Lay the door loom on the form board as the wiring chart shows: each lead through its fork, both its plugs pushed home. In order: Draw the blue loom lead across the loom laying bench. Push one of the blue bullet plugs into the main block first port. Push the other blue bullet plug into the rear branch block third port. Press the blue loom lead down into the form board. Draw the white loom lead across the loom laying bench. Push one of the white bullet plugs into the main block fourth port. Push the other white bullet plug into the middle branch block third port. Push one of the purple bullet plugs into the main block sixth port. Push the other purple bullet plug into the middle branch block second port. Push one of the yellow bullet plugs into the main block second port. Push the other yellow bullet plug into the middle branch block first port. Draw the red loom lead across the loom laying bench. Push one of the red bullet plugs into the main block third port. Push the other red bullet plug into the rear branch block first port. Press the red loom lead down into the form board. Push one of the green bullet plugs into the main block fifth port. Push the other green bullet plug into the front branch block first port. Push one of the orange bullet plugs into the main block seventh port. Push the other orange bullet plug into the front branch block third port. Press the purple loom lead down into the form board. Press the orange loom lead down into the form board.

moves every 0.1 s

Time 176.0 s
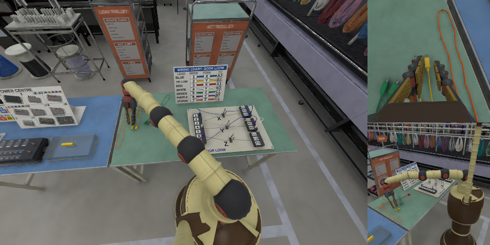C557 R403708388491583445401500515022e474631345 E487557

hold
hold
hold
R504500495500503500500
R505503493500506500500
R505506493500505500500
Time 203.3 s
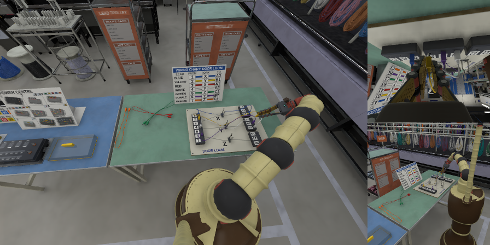C557 R641697394419559505494500400011e624614328 E487557

R478497497500501506500
R484497497
R490498498500500503500
R494498498
hold
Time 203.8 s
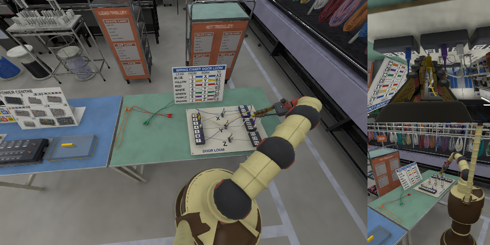C557 R635697394416554505494500400011e622611328 E487557

hold
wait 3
R498497498
R497497497
hold
hold
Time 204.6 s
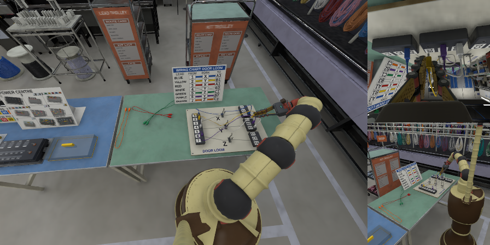C557 R635697393416554505494500400011e622610328 E487557

hold
hold
R501504499
R503508500
R501510499
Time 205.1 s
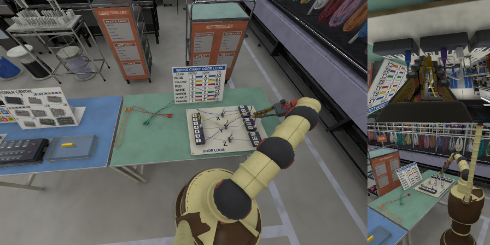C557 R636698394416554505494500400011e623613328 E487557

R498507499
R496504498
R498502499
hold
hold
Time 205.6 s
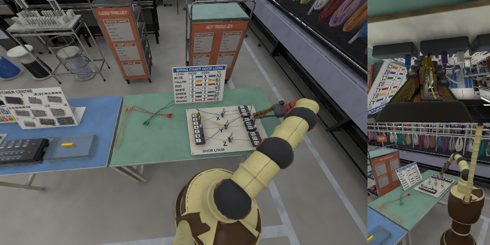C557 R636701394416554505494500400011e623615329 E487557

hold
R498501498
R497503498
R496505498
R496507498
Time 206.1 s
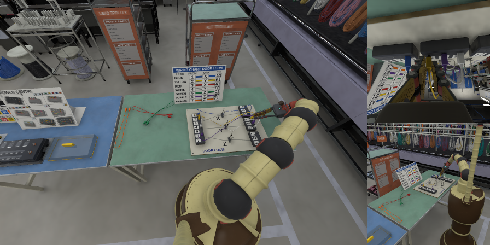C557 R636702394416554506494500400011e623615329 E487557

R495508498
R495509499
R494511499
R494510499
R494512499
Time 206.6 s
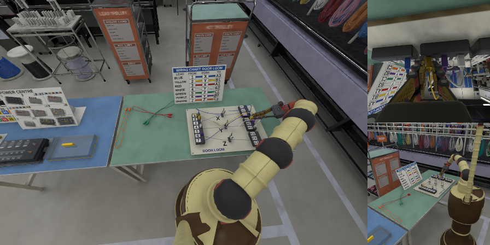C557 R636703395416554505494501400011e623617330 E487557

R494515499
R499499499500500499500
R498498499
hold
R498498499500501499500
